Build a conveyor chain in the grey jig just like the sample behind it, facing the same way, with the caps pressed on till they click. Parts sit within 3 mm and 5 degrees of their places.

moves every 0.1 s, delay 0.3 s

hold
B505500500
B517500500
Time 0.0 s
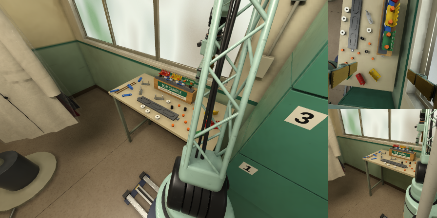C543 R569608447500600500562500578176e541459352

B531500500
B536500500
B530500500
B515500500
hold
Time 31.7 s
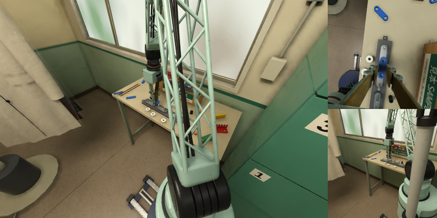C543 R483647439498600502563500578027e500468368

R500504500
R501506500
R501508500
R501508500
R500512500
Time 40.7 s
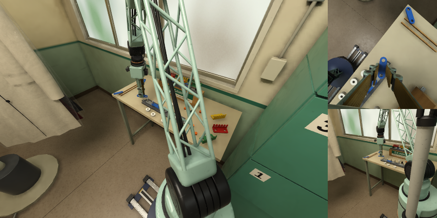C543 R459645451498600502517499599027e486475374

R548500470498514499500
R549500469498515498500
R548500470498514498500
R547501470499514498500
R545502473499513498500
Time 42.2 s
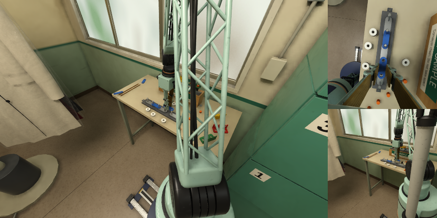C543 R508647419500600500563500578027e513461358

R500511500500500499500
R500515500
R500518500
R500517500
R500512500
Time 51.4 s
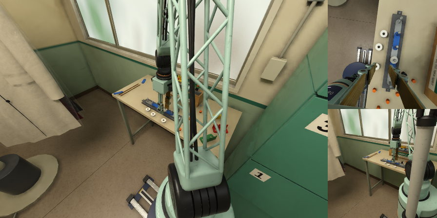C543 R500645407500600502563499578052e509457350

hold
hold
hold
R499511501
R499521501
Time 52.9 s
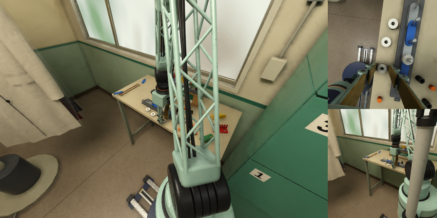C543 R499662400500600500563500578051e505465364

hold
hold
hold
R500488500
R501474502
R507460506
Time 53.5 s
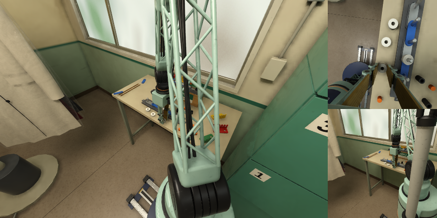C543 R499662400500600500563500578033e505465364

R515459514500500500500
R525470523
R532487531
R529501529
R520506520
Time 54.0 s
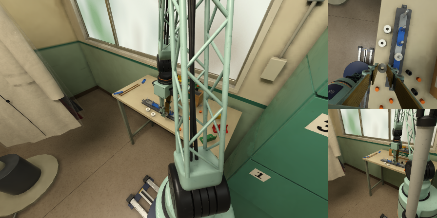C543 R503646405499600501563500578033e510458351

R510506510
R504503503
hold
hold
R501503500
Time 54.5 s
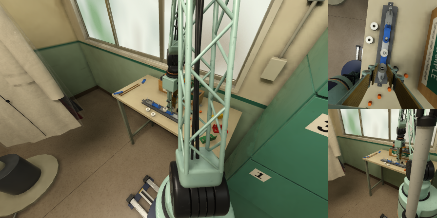C543 R513646415499600499563501578033e517460355

R501506500
R501508500
R500510500
R500517500
R500524500
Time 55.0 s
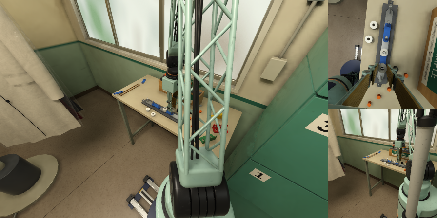C543 R514648414500600500563500578033e516460356

R500519500
R500509499
R500502499
R500501500
hold
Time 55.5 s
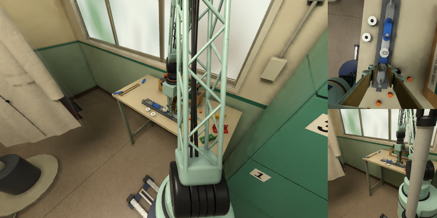C543 R514656414500600499563500578033e516465364

hold
R500500500500500500514
R500500500500500500511
hold
hold
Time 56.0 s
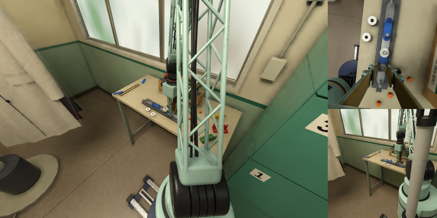C543 R514657414500600500563500578033e516465365

hold
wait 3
R500489500
R502477500
R512468502
R525470505500500500494
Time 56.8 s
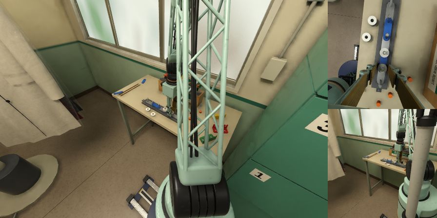C543 R514657414500600500563500578045e516465365

R539479507
R548490508
R553500509499500499504
R554504509
R549512508
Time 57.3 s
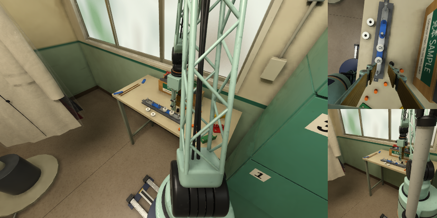C543 R523643416500600501563500578044e522458353

R543519507
R529522504
R515521502
R505513500
R501505500501500498500
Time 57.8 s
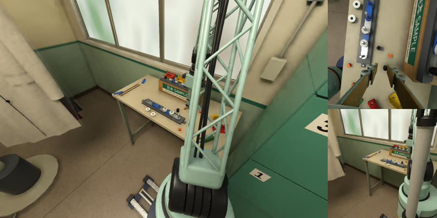C543 R548647420498600499562502578039e537462359

hold
hold
R500511501
R500520500
R500524501
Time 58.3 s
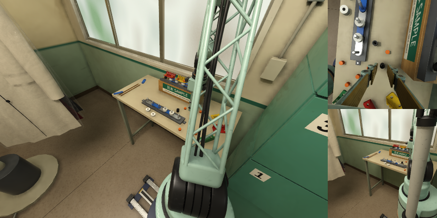C543 R552652420500600500563500578039e539465363

R500517500
R500509500
hold
hold
R500500500500500500471
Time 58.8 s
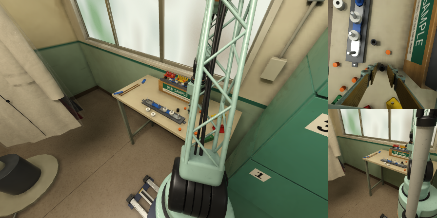C543 R552660420500600500563500578039e540470370

hold
hold
hold
hold
hold
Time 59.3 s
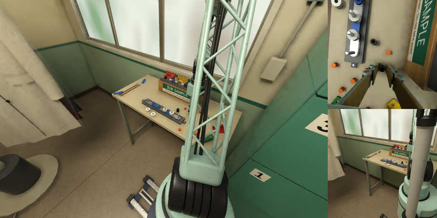C543 R552661420500600500563500578026e540470371

hold
hold
R499488499
R498476498
R491463494
R482462490
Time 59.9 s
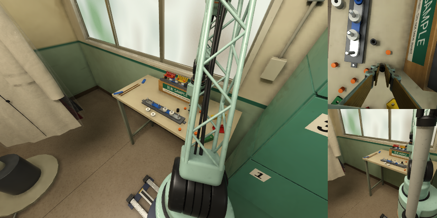C543 R552661420500600500563500578019e541470371

R469469482
R460482478
R456494475499500501500
R458500475
R467505481
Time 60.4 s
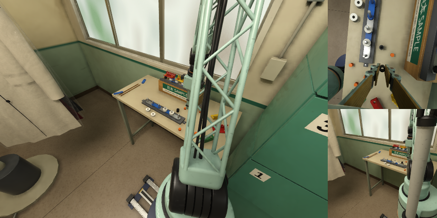C543 R545645416501600501563499578019e533460355

R478507487
R489506493
hold
hold
R500500500
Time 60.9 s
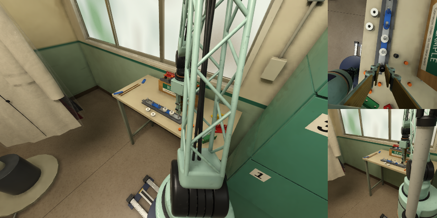C543 R526645405501600501563499578019e523456349

hold
R500503500
R500506500
R500508500
R499509499
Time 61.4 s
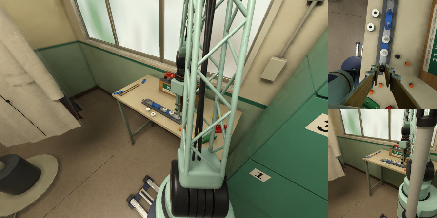C543 R525645405500600500563500578019e523457349

R500512500
R500516500
R500518500
R500517500
R500512500
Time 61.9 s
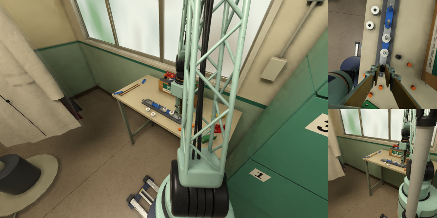C543 R525651405500600500563500578019e523459354

R500507500
hold
hold
R500500500500500500515
R500500500500500500513
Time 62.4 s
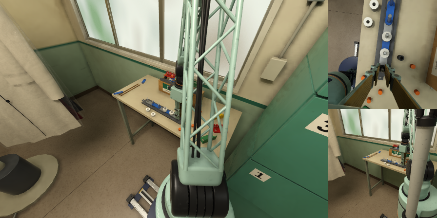C543 R525657405500600500563500578019e523463361

hold
hold
hold
hold
R500487500
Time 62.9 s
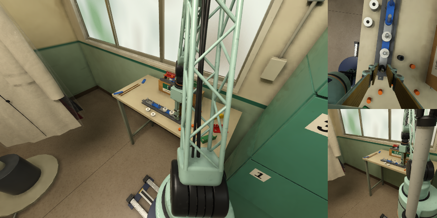C543 R525657405500600500563500578032e523463361

R500474502
R501467516
R502474533499500500507
R503491546
R502507547
R502520535
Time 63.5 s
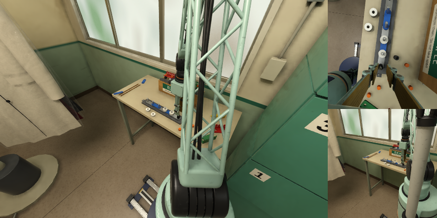C543 R526647409500600501563499578032e523459353

R501521518
R500514506
hold
R500501499
hold
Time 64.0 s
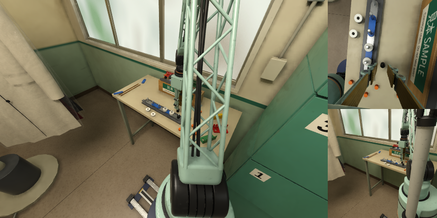C543 R527652426500600498563502578039e524466366

R500501500501500500500
hold
R500504500
R500512500
R499517500
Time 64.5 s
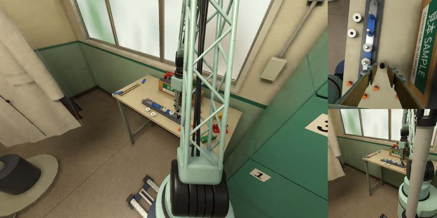C543 R527653426500600500563500578039e524466367

R499515500
R500510499
hold
hold
hold
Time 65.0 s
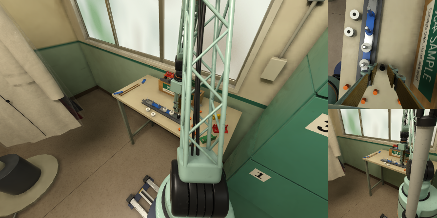C543 R526659426500600500563500578039e524469371

R500500500500500500470
hold
hold
hold
hold
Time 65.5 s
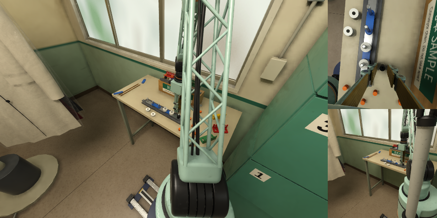C543 R527659426500600500563500578039e524470372

hold
hold
hold
R499488501
R497476502
R488464504
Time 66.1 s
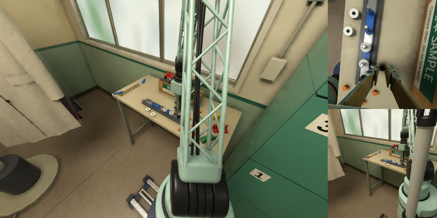C543 R527659426500600500563500578020e524470372

R478463510
R466470514
R457481518
R452493521
R450497522
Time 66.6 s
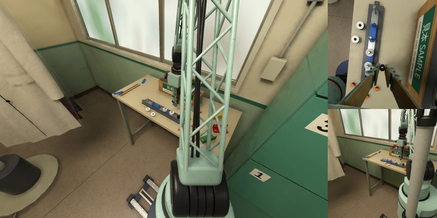C543 R520645429500600501563499578020e521463362

R450501522
R450501521
R449501521
R450502520
R451502520
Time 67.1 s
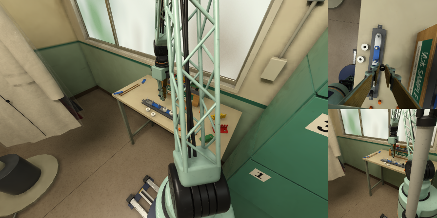C543 R496641439502600499563500578020e508465365

R454503519
R464505516
R475506511
R488505505
R496502501
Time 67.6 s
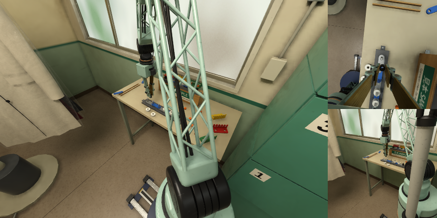C543 R471642450502600499563500578020e494472371

hold
hold
R500503501
R500506501
R500508501
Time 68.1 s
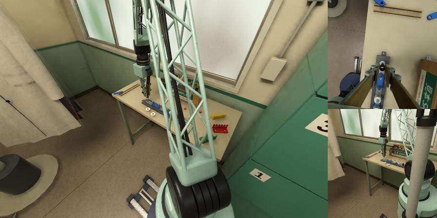C543 R467644452500600500563500578020e491474374

R500509500
R500512500
R500516500
R500518500
R500517500
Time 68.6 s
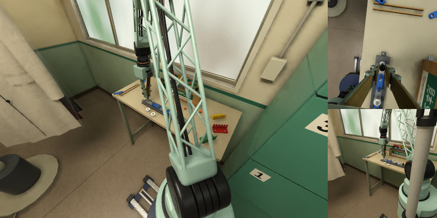C543 R467646452500600500563500578020e491475376

R500512499
R500507500
hold
hold
hold
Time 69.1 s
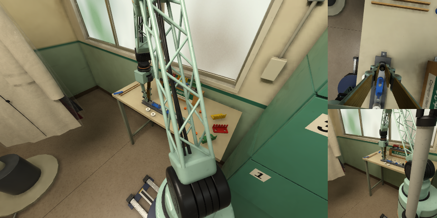C543 R467655452500600500563500578020e489479380

R500500499500500500514
R500500499500500500511
hold
hold
hold
hold
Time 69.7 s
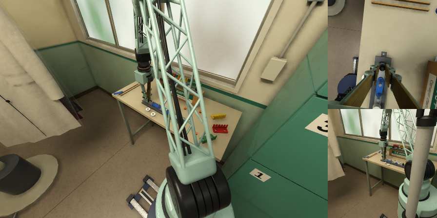C543 R467655452500600500563500578028e489479380

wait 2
R500489500
R501478498
R505472487
R510475474500500500520
R515483461
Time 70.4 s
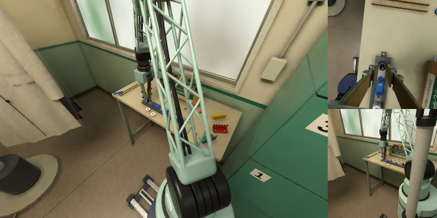C543 R467652452500600500563500578032e489479379

R517491455
R517500453
R517504453
R516511456
R514518463
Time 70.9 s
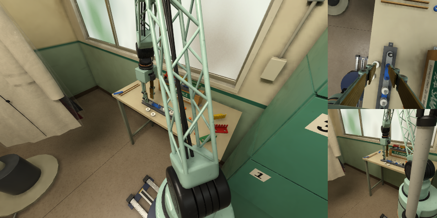C543 R473643435499600502563499578052e494467365

R509522476
R504520489
R501512498
hold
hold
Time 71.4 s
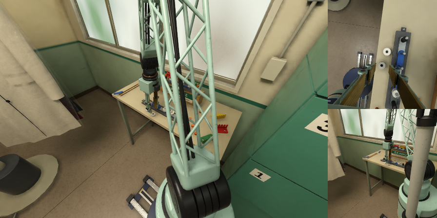C543 R480651417499600502563499578052e497463359

hold
R500511500
R499521500
R499525500
R500518499
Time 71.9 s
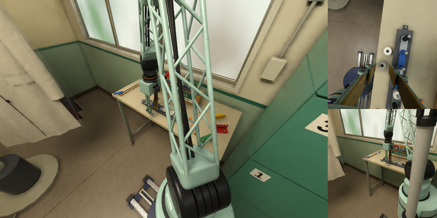C543 R480653416500600500563500578052e496465361

R500509499
hold
R500500500
R500500501500500500471
hold
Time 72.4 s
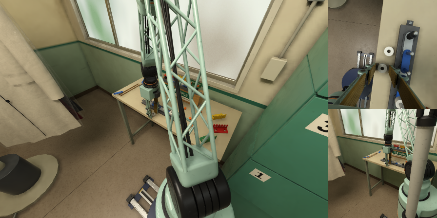C543 R480662416500600500563500578052e494470369

hold
hold
hold
hold
hold
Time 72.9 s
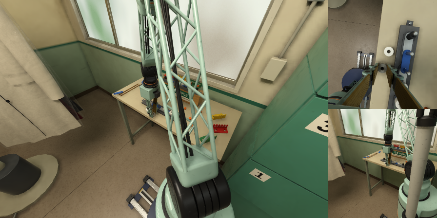C543 R479662416500600500563500578031e494470369

hold
R500488500
R501474502
R506460507
R511459517
R518470529
R522487538
